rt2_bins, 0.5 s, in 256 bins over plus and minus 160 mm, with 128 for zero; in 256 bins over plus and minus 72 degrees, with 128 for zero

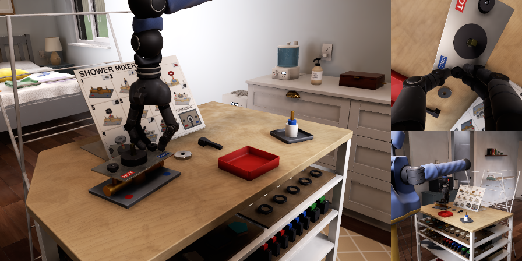R 780 39 92, 3 1 -100, 97 23 3, 26, tips 0 -25 177, 15 23 178, -15 23 178. Camera 233 694 420, 50 -80 -33, -85 -52 -4

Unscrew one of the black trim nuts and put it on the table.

0 128 128 128 128 128 128 228 128 131 127 128 122 128 128 124 128
